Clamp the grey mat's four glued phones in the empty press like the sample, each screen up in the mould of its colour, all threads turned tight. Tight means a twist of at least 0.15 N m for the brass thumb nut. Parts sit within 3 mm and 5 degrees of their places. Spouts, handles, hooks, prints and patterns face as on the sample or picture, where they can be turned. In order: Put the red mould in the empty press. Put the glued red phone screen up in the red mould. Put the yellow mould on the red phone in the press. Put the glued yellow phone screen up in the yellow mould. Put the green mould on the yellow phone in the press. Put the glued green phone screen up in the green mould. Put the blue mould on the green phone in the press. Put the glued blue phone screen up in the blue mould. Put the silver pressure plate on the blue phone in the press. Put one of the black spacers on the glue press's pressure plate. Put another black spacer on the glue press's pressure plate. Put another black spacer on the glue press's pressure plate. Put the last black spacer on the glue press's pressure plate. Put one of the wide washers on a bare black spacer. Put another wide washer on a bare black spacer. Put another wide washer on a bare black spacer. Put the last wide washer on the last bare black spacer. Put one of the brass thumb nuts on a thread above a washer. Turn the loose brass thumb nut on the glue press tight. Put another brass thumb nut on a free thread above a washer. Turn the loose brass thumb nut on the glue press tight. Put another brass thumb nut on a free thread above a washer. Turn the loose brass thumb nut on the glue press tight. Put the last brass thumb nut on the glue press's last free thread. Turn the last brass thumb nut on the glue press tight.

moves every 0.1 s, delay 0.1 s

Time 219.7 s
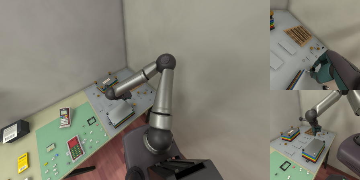C553 R479666351500600500569500573002t515534624i516558625m507545562r489543556l478542551e537572344

R499502499
R501503499
R501504500
R501506500
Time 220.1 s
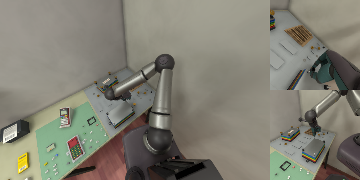C553 R478668351500600500569500573002t515534624i516558625m507545562r489543556l478542551e536573344

R501506499
R501506499
R501506499
R501506499
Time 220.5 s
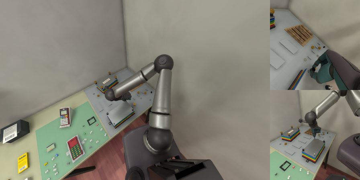C553 R478670351500600500569500573002t515534624i516558625m507545562r489543556l478542551e535574345

R501506499t502513496
R501506499
R501506499
R500506499
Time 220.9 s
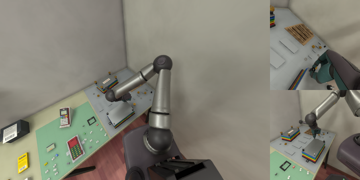C553 R478672351500600500569500573002t516534624i516558625m507545562r489543556l478542551e534576346

R500506499
R501506499
R501506499
hold
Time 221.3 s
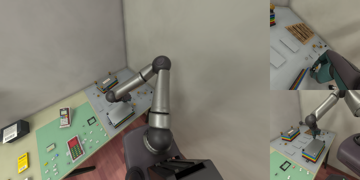C553 R478675351500600500569500573002t516534624i516558625m507545562r489543556l478542551e533577347

hold
hold
Rt501509498i502490497
Rt500503499i500497499
Rt500499500i500501500
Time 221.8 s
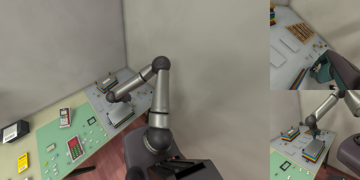C553 R478675351500600500569500573003t516534624i516558626m507545562r489543556l478542551e533577347

R501498500t500497500i499503500
R501493500t500495500i499505500e503499499
R501487499t500491500i500510500m500499505r500499504l501498503e505495497
R501478499t500494500i500508500m500499504r500499503l501497504e508489493
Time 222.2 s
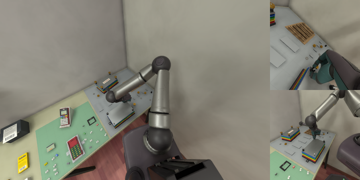C553 R478674351500600500569500573009t516530624i515562626m507545562r489543556l478542551e534577347

R503472500i500505500m500499508r500498507l500498504e511484490
R511472505m499500506r500499504l501498504
R523478512m499500506
R539485522m500500502r500500502l501499503
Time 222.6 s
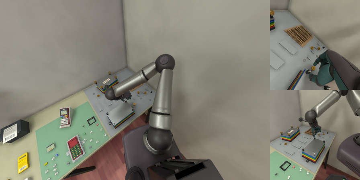C553 R480665352500600500569500573016t515525624i515569626m506544571r490540562l478539556e541571342

R551491529m500500502r500500502e552490478
R558495533m500500502e556493474
R560498534r500500502l500500501e554496472
R561499534e550496470
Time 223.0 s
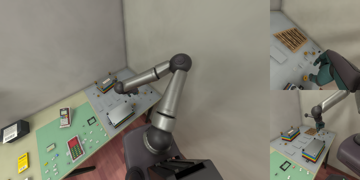C553 R497662363500600500569500573016t515525624i515569626m506543573r490540564l479538558e559567334

R560499534l500501501e545498470
R560500534r500500501e541500471
R560501534e536503473
R560505534e533506476
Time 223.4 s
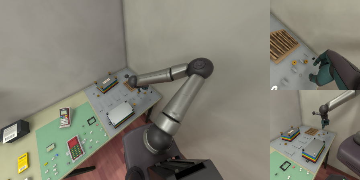C553 R519662375500600499569500573016t515525624i515569626m506543574r490540566l478539559e574567323

R558511533e528511482
R550524529e523519493
R540538522e518526504
R524551513e512533515
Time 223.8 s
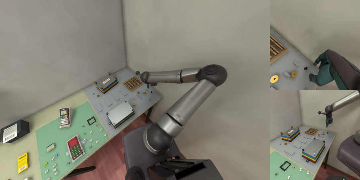C553 R538668387500600499569500573016t515525624i515569626m506543574r490540566l478539559e583573320

R511556505e506536521
R501548500e502532520
R499534498
R499518498
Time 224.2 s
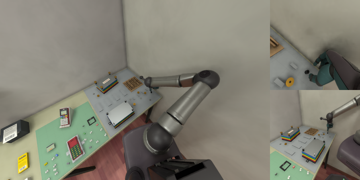C553 R542686389500600499569500573016t515525624i515569626m506543574r490540566l478539559e585584326

hold
hold
hold
hold
hold
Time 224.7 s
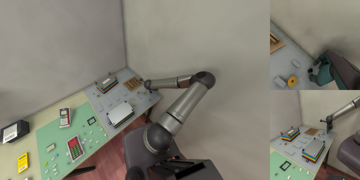C553 R542689389500600500569500573016t515525624i515569626m506543574r490540566l478539559e585586327

R498499499
hold
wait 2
R500504499
R501510499
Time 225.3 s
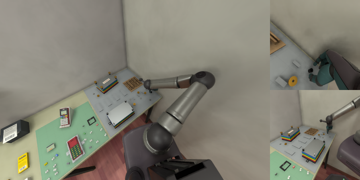C553 R542689389500600500569500573016t515525624i515569626m506543574r490540566l478539559e584586327

R501512499
R501511499
hold
hold
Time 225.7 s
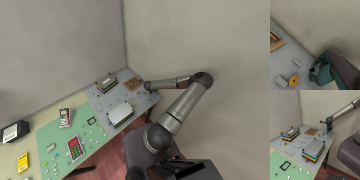C553 R542693389500600500569500573016t515525624i515569626m506543574r490540566l478539559e584588328

hold
hold
Rt500505500i500494500
hold
Ri500493500
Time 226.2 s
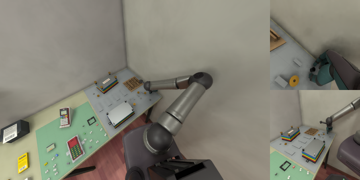C553 R542693389500600500569500573011t516528624i515565626m506543574r490540566l478539559e584589328

Rt499504500i500493500
Rt499504500i500493500
Rt500504500i501493500
Rt500501500
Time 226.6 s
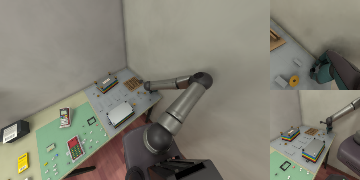C553 R542693389500600500569500573005t515531625i516559626m506543574r490540566l478539559e584589328

Rt501505498i501493497r500500499
Rt501510497i502489496m500500497r500500497l501500498
Rt502515495i502487494
R500496499i502488496m500500497r500500497l501501497
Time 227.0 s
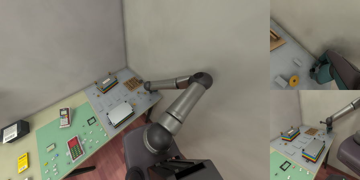C553 R542693389500600500569500573003t515532624i516556626m506544572r490540564l479539558e584589328

R499488499m500500497r500500497
R499471499i502488496m500500497l501500498e501482489
R500450499m500500497r500500497l500500498e501468480
R498434497e499458473
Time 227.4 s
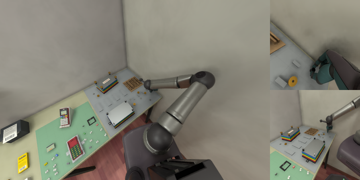C553 R542685389500600500569500573003t514533624i516557626m506544569r490540561l479540555e584583325

R495427493i502487495m500500497r500501497l500500498e496453468
R485432483e492456470
R472443469m500500497r500501497l500501498e487461475
R460459457
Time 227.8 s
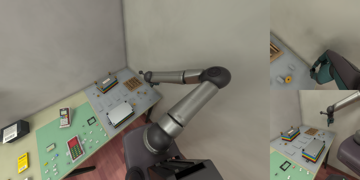C553 R538661384500600500569500573003t514533624i516557626m506544566r490541558l478540553e582567315

R452475449m500500497r500501498l500501498
R448488445
R447495443e472486513
R447499442e469491519
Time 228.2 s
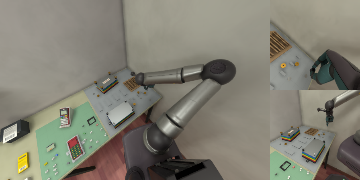C553 R520654366501600500569499573003t514533624i516557626m506544563r490542556l478541551e573558314

R447500442e463493524
R446501442e455493526
R446500442e447494528
R446500442e440496528
